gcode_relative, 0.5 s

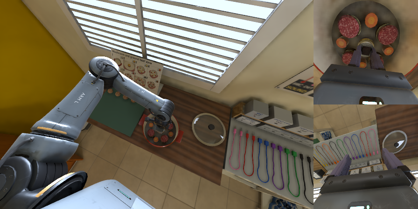R 413 -490 1196, 0 0 -100, 0 100 0, 94. L 375 84 841, 0 0 -100, 100 6 0, 28. Base. Head 29 64. Camera 214 30 1557, 38 21 -90, 48 -88 0

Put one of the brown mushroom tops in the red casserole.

T2 G91 G1 X-0.3 Y0.8 Z34.1
